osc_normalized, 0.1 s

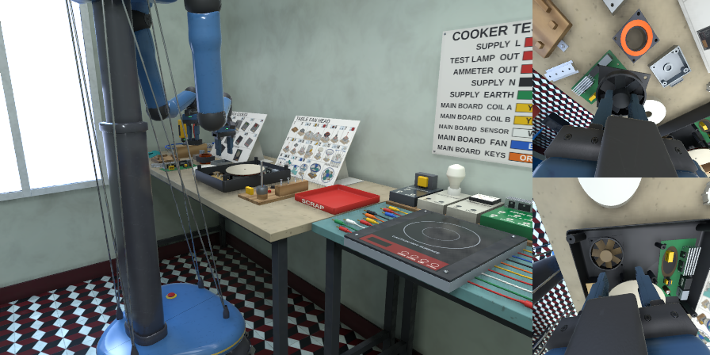R 349 40 131, 2 6 -100, 100 -10 1, 50. L 440 398 157, -2 -1 -100, 46 -89 0, 31. Base. Camera -694 -1223 412, 70 67 -24, 69 -72 -2

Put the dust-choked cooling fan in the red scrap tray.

[0.000, 0.000, 0.000, 0.000, 0.000, 0.000, -0.06, 0.000, 0.000, 0.000, 0.000, 0.000, 0.000, 0.58, 0.001, -0.005, 0.016]
